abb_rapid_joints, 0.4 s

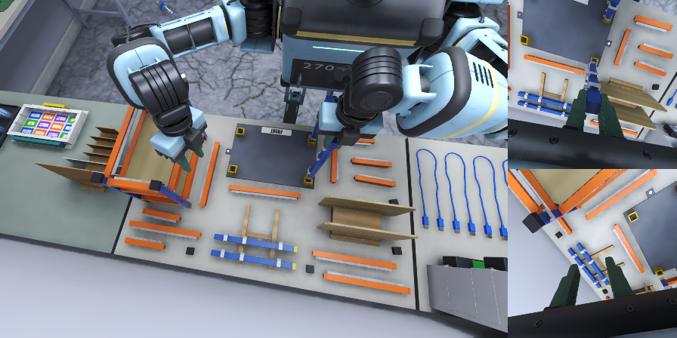R joints 116 59 -65 105 -89 107 -25, 495 -332 329, 21 2 -98, -93 33 -19, 38. L joints 130 12 -79 97 -71 100 -87, 404 -11 339, -1 -3 -100, -7 100 -3, 18. Torso joints 437. Base. Camera 671 -127 834, -33 -10 -94, -18 98 -5
T_ROB_R: MoveAbsJ [116.2,58.8,-65.4,105.1,-89.1,106.7,-25.3], vmax, fine, tool0;
T_ROB_R: g_MoveTo 38.3;
T_ROB_L: MoveAbsJ [129.9,12.3,-78.8,97.3,-71.1,100.1,-87.2], vmax, fine, tool0;
T_ROB_L: g_MoveTo 17.6;
Set_torso [437.5];
Set_base [0.0,0.0,0.0];

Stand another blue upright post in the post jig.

T_ROB_R: MoveAbsJ [116.6,58.9,-65.6,104.9,-89.7,107.2,-25.9], vmax, fine, tool0;
T_ROB_L: MoveAbsJ [129.2,11.4,-81.3,99.3,-72.8,98.7,-89.0], vmax, fine, tool0;
T_ROB_L: g_MoveTo 0.0;
Set_torso [435.6];
Set_base [-0.1,0.1,0.0];
